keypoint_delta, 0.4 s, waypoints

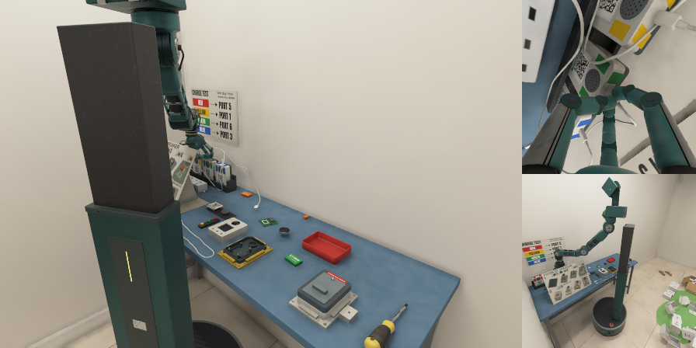R -282 430 1504, 44 79 43, 56 -61 55, 4, tips 0 3 141, 12 7 152, -12 7 152. Base. Camera 1404, 0 33 94, 100 0 0

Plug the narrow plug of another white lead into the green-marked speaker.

R500499499497503499502498504t500498500i502501499m498501499 B500500500
